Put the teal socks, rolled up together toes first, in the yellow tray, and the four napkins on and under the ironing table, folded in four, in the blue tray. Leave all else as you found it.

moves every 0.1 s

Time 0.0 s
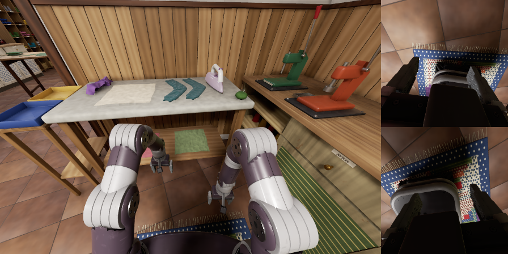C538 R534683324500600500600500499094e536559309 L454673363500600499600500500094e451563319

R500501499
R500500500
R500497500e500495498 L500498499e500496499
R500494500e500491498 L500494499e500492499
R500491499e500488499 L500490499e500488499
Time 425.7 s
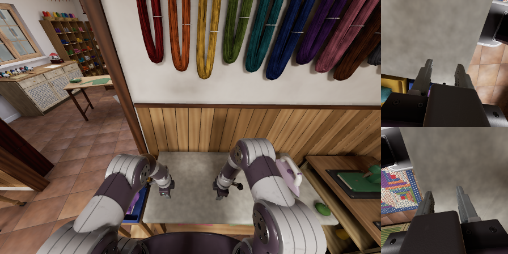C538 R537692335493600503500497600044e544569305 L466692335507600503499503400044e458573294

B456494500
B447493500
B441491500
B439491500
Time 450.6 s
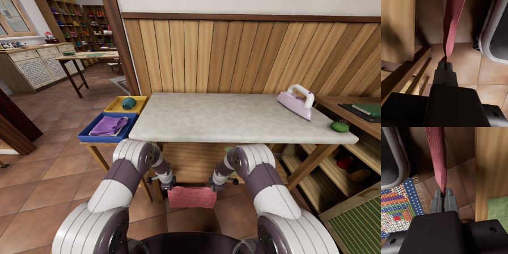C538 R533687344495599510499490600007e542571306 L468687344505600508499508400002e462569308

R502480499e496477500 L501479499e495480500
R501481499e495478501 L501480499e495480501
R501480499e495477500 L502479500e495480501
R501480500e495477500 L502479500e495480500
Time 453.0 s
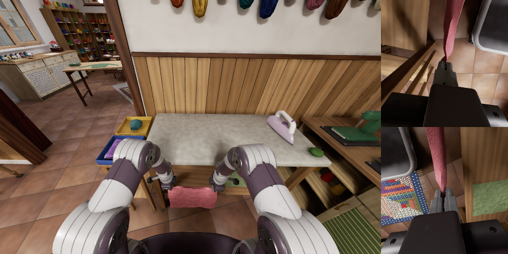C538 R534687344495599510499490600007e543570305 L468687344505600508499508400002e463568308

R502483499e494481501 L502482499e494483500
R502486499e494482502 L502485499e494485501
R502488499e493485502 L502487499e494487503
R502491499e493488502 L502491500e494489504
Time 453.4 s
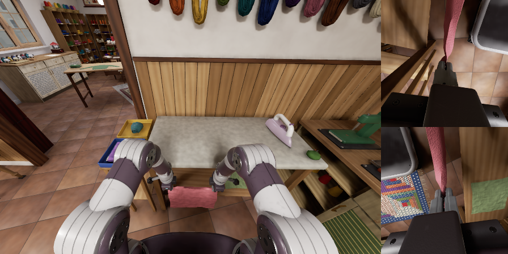C538 R534687344495599510499490600007e543571306 L469688344505600508499508400002e463569309

R501495499e493491502 L502494500e493494502
hold
R502500499
L501499499
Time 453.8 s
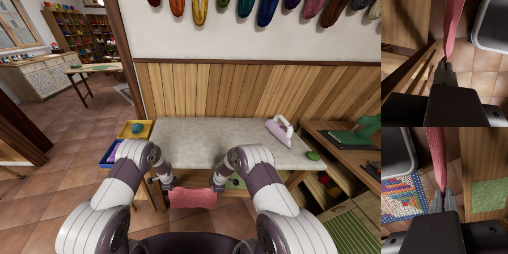C538 R534688344495599510499490600007e543570306 L469688344505600508499508400002e463568309

hold
hold
hold
Re494498500 Le494500501
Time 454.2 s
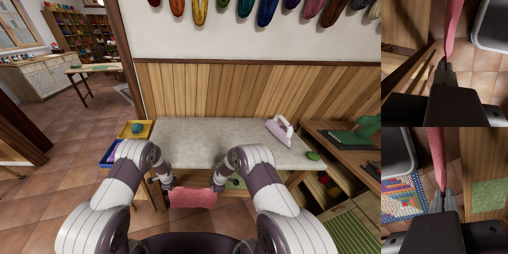C538 R534688344495599510499490600007e543570306 L468688344505600508499508400002e463568309

R502498499e494495500 L502497500e494497501
R502493499e494490500 L502492500e493493500
R502487499e494485500 L502486499e493488498
R502482499e494481498 L502481499e493483497
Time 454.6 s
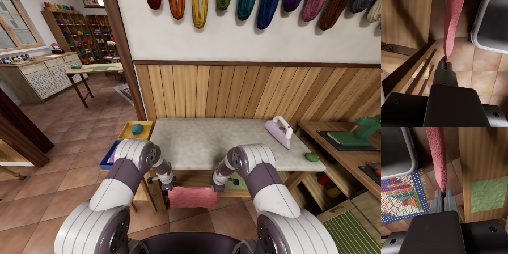C538 R534687344495599510499490600007e543571306 L469687344505600508499508400002e463569309

R502481499e494480498 L502480499e493482498
R502483499e493481500 L502482500e493483499
R502485499e493482501 L502484500e493485500
R502485499e493482501 L502484500e493485501
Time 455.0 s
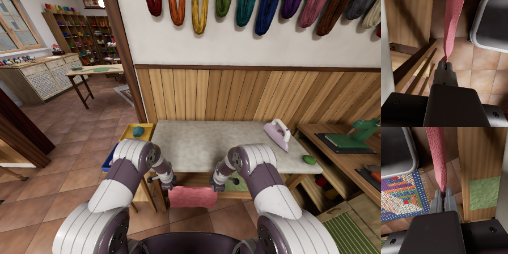C538 R534686344495599510499490600007e543570305 L469687344505600508499508400002e463568308

R502485499e493482501 L502484499e493484501
R502485499e493482500 L502484499e493484501
R502484499e493482500 L502483499e493484500
R502485499e493482500 L502484499e493484500
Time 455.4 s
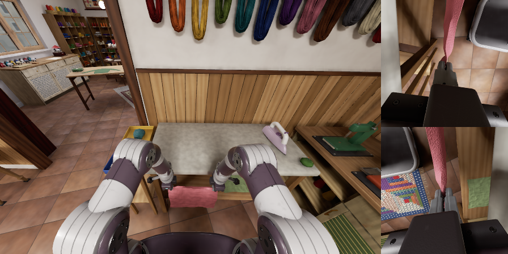C538 R534686344495599510499490600007e544570305 L469687344505600508499508400002e463568308

R502484499e493482500 L502483499e493484500
R502485499e493483501 L502484500e492485501
R502485499e493482501 L502484500e492484501
R502485498e493482500 L501484499e492484500
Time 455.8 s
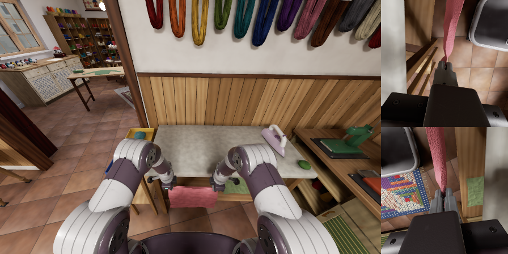C538 R535686344495599510499490600007e544570305 L469687344505600508499508400002e463568308

R502485499e493482500 L501484499e492485500
R502485499e493483501 L502484499e493485500
R502485499e493483501 L502484500e493485501
R502486499e493483501 L502484500e493485501
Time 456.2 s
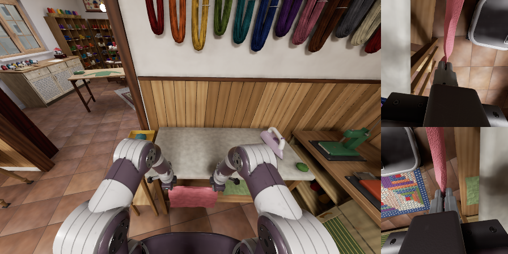C538 R535686344495599510499490600007e544570305 L469687344505600508499508400002e464568308

R502485499e493482500 L502484499e492485500
R502486499e493483500 L502485499e493485501
R502486498e492483501 L502485499e492486501
R502485499e492482501 L502485499e492485500
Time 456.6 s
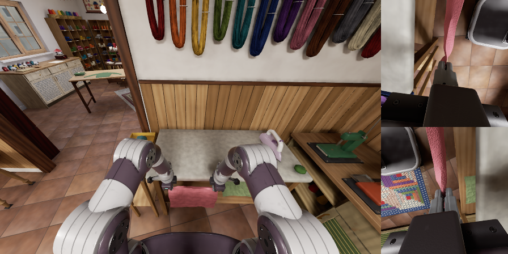C538 R535686344495599510499490600007e544570305 L469687344505600508499508400002e464568308

R502485499e492483500 L502485499e492485500
R502488499e492485501 L502487500e492487502
R502494499e492489504 L502493500e493491504
R502499499
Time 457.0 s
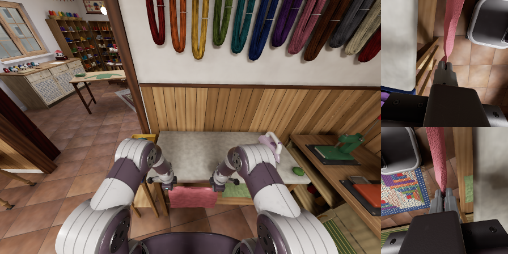C538 R535688344495599510499490600007e544570306 L469688344505600508499508400002e464568309

L502500499
Re492498500 Le492500499
hold
hold
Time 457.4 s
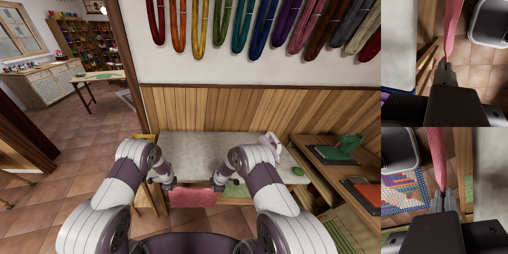C538 R535688344495599510499490600007e544570306 L469688344505600508499508400002e464568309

B503501500
B512505500
B524511500
B537516500
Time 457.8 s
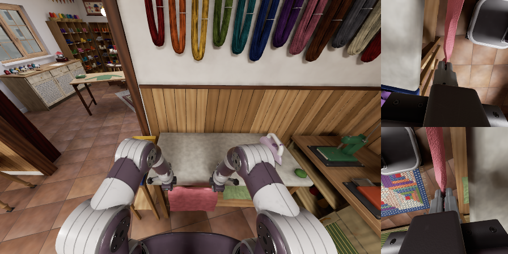C538 R532688344494599510500490600007e541570305 L467688344504600508499508400002e461568307

B547519500
B553522500
B556524500
B555523500
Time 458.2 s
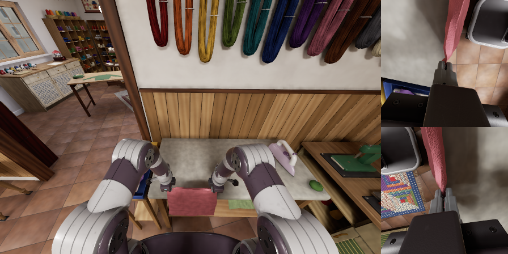C538 R532688342495599510499490600007e540569302 L466688341505600508499508400002e460567305

B552521500
B545519500
B536515500
B524510500
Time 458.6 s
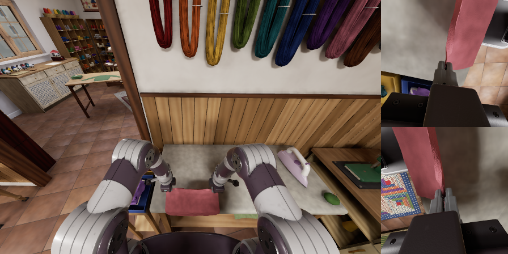C538 R532688340495599509500491600007e541568300 L467688340505600508499508400002e461567303

B512505500
hold
hold
hold
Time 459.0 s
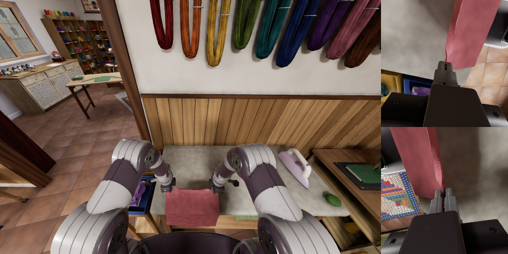C538 R532687341495599510499490600007e540568303 L466688341505600508499508400002e460567305

hold
hold
hold
hold
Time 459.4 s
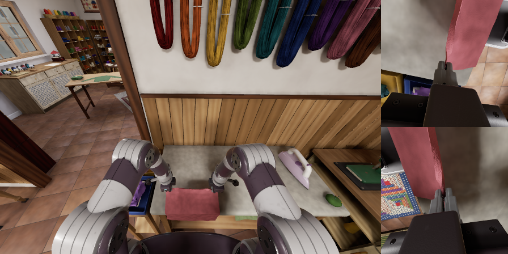C538 R532688341495599509499491600007e540569302 L466688341505600508499508400002e460567305

hold
hold
hold
R501505509 L501504510501500500500
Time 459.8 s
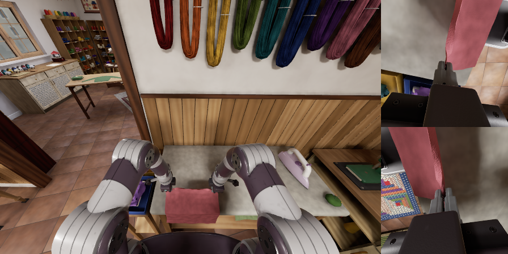C538 R532688342495599510499490600007e540569303 L466688342505600508499508400002e460567305

R501508519501500500500 L501508520
R502509523 L501509524501500500500
R502509523 L501509525502500500500
R501509523502500500500 L501509523
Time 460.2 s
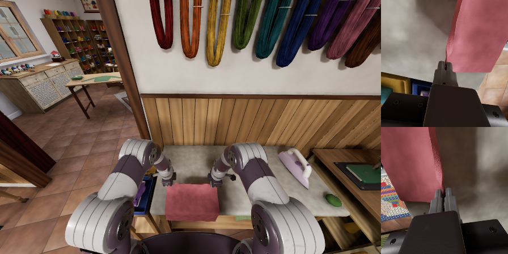C538 R532692352495599510499490599007e540574308 L466692352505599509499509400002e460572311

R501508522 L501508522503499500500
R501508522502501501500 L501508523
R502509522 L502508524502500500500
R502509523502500500500 L502508524502500500500
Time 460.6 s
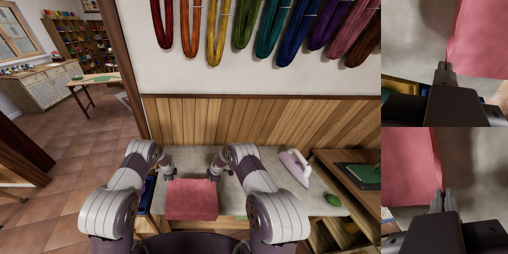C538 R532696363495599512500488599007e540580314 L467696363505599512500512401002e460578316

R501508524502500500500 L501508524503500500500
R501508524503500500500 L501508524
R501508524 L501508524502500501500
R501508524502500500500 L501508525503500501500
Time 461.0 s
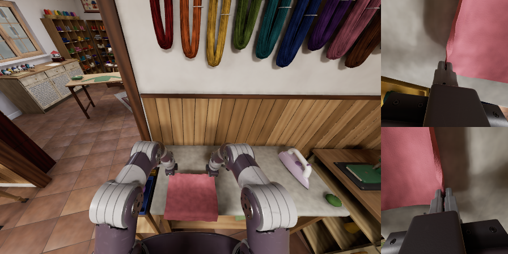C538 R532699374495599514500486599007e540586320 L466700374505599514499514401002e460585321

R501508525503500500500 L501508525503500500500
R501509524 L501508524
R501508523502500501500 L501507524502500500500
R501506524503500501500 L501506524503500500500
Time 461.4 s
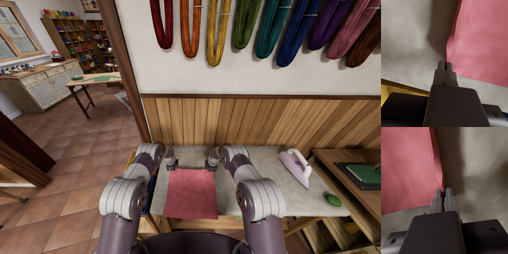C538 R532703385494598517500483599007e540594324 L466704385505598517499517401002e460593326

R501505524503500500500 L502505523504500500500
R502505523503500500500 L502504522
R501505522503500500500 L501504523503500500500
R501504523503500500500 L501504524503500500500
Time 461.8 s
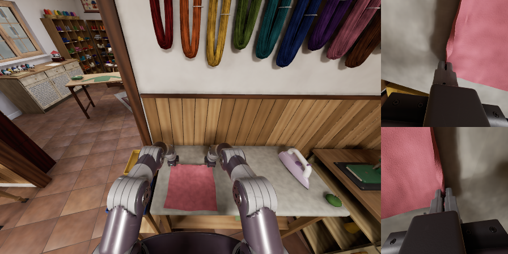C538 R532705396495598520500480598007e540602328 L467706396506598520499520402002e459601330

R501504521503500500500 L501504521503499500500
R501502512 L500502512
hold
R501499497
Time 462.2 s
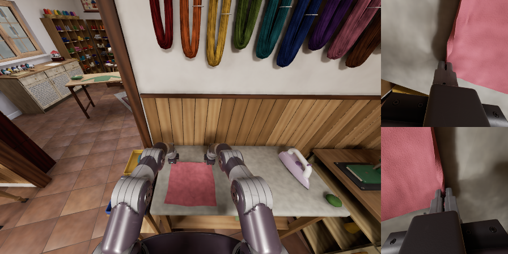C538 R532706400495597522500478597007e540607330 L466707401506597522500522403002e459606331

hold
R502500498
hold
R501498497 L501497497
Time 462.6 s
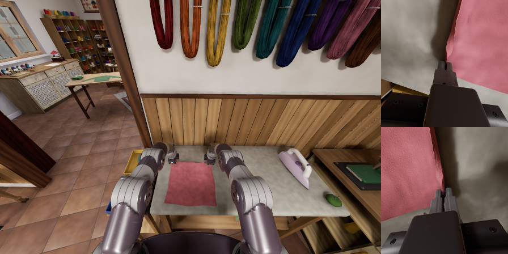C538 R532706401495597522500478597007e540607330 L466707401506597522500522403002e459606331

R501490492501500501500 L501489493501501501500
R501483488502500501500 L501482489502501501500
R501479487502500500500 L501479487
R501480487502500500500 L501480487501500500500
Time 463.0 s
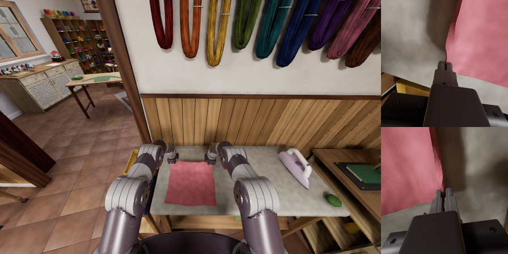C538 R532699397495597525500475597007e540599328 L466699397505597525499525403002e459598329

R501481488 L501480488501500500500
R501482487501500500500 L501481488501500500500
R500484483501500500500 L501483484501500500500
R500485480502500500500 L501485481502500501500
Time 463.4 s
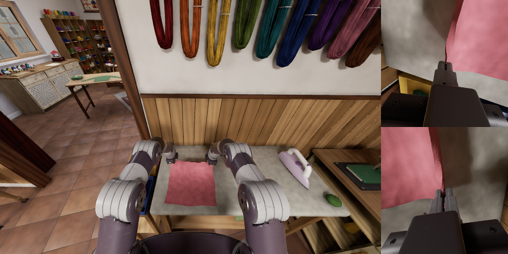C538 R532692391495596527500473596007e540589323 L466692391505596527499527404002e459588324

R501485478 L501486479
R501486478501500501500 L501486479501500500500
R501487479501500501500 L501486480501500500500
R501488479501500500500 L500488480501500500500
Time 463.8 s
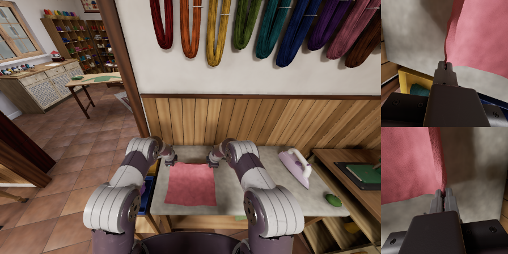C538 R532686382494595530501470595008e540580317 L466686384505595529499529404002e459579319

R500492478501500500500 L500492479501500500500
R501496477501500500500 L501496478501500500500
R501497476501500500500 L501497478502500501500
R501497476501500500500 L501497478
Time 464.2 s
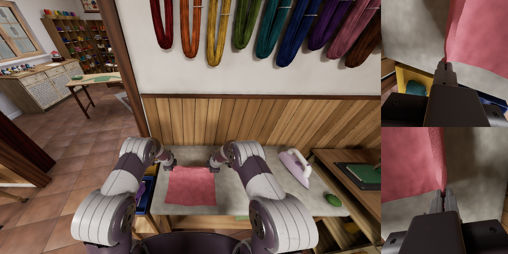C538 R531683373495595532501468595008e540574311 L466684375505595532499532405002e459573313

R502498476501500500500 L502497478501500500500
R502499476501500500500 L503498477501500500500
R503503476 L503502477501500500500
R504507475501499500500 L503506477
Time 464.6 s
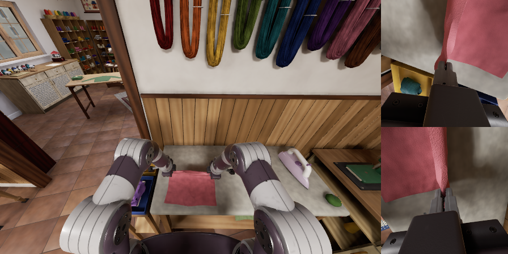C538 R531684363496594533501467594008e540571306 L466684366506594533499533406002e459569309

R504509475 L504508477
R504510475e498506494 L505508476501500501500e499506501
R505510474500500501500e498508491 L505509475e501504501
R505510475 L504509477e499506501
